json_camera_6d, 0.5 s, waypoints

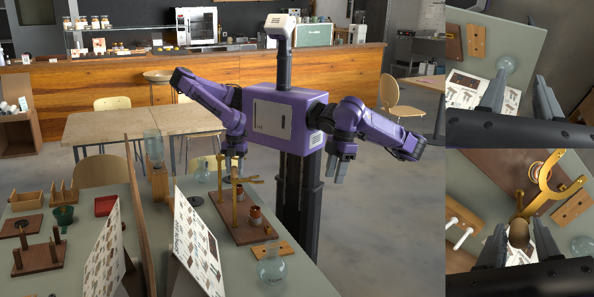R 47 88 1559, 2 93 36, 94 11 -33, 40. L 350 87 1228, -12 94 31, 31 33 -89, 40. Base. Camera 917, -2 -93 -36
{"right": {"position": [0.047, 0.088, 1.559], "rotation": [0.348, -0.340, 0.874, 0.937, 0.106, -0.332], "gripper": 0.040}, "left": {"position": [0.350, 0.087, 1.228], "rotation": [0.942, 0.010, 0.336, 0.313, 0.332, -0.890], "gripper": 0.040}, "base": [0.000, 0.000, 0.000]}

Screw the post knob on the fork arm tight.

{"right": {"position": [0.047, 0.088, 1.559], "rotation": [0.341, -0.341, 0.876, 0.940, 0.105, -0.326], "gripper": 0.004}, "left": {"position": [0.350, 0.087, 1.228], "rotation": [0.942, 0.010, 0.336, 0.313, 0.332, -0.890], "gripper": 0.040}, "base": [0.000, 0.000, 0.000]}
